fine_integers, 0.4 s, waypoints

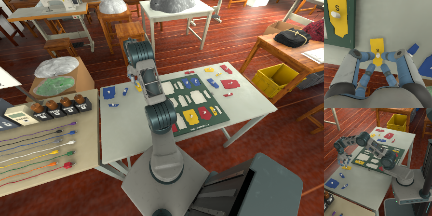R 623 -310 59, 0 0 -100, 90 44 0, 30, tips 0 -24 157, 25 0 157, 0 24 157, -24 0 158. Base. Head -48 54. Camera -11 109 722, 39 -44 -81, -74 -67 0
62321,-31008,5904,16580,26652,-47,2987,0,-2440,15750,2464,0,15737,0,2447,15708,-2450,0,15782,0,0,0,-8372,9418

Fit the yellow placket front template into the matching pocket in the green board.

62274,-30974,2988,16449,26752,13,1838,0,-1713,15759,1768,0,15742,0,1892,15710,-1749,0,15743,11,0,3,-8271,9413
